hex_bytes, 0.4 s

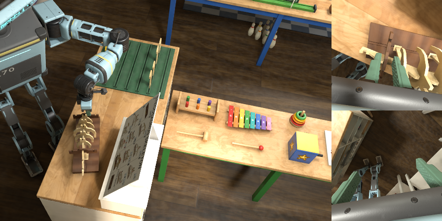R -680 1194 657, 0 100 0, -79 0 -61, 110. L -250 1403 981, 1 100 1, 9 1 -100, 22. Base. Camera 1567, 8 81 58, 100 -9 0

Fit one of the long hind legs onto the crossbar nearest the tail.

80080080080080080000088A7995867F780489DCC1800800800
